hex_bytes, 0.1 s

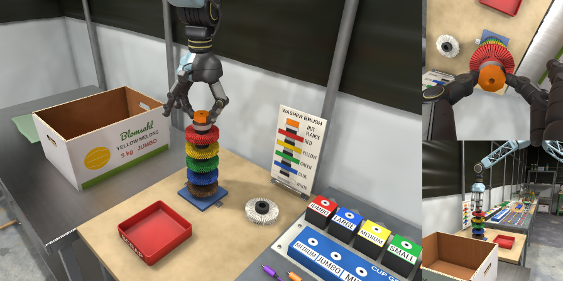R -26 369 763, 0 100 0, -88 0 47, 39, tips 0 -34 176, 30 98 175, 0 29 177, -30 98 175. Camera 664, 0 51 86, 100 0 0

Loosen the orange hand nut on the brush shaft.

8058027FE80A7FC5D1D79800800800800800800800800800800800800
